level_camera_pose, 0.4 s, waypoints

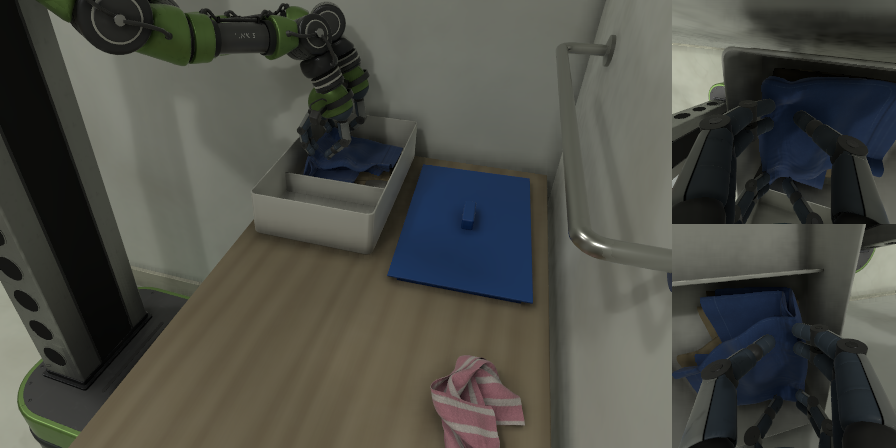R -36 492 957, -20 97 12, -93 -23 29, 18, tips 0 -18 145, 12 17 146, -12 17 146. L 1 491 1067, -20 97 13, 93 23 -30, 20, tips 0 19 146, 12 -18 146, -12 -18 146. Base. Camera 574, 0 58 81, 100 1 0
R491623489480597512407477529018t500500500i500500500m500500500 L500623517480597513593523470020t500500500i500500500m500500500 B500500500

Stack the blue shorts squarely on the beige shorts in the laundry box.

R493613488480597512407477529021t500499500i500502500m500502501 L502613516480597513593523470021m500501500
